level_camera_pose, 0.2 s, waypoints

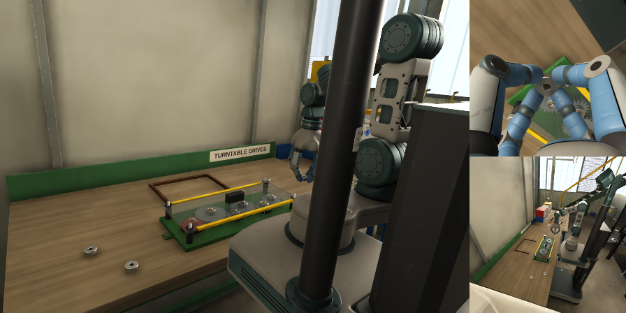R 246 324 874, 0 100 1, -78 1 -63, 21, tips 0 -21 155, 20 0 155, 0 19 155, -21 0 155. Base. Camera 443, 2 30 96, 100 -6 0
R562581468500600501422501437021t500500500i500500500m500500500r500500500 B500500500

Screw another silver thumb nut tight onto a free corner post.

R553581461499600500435500424007t500510496i483500491m500483491r517500491
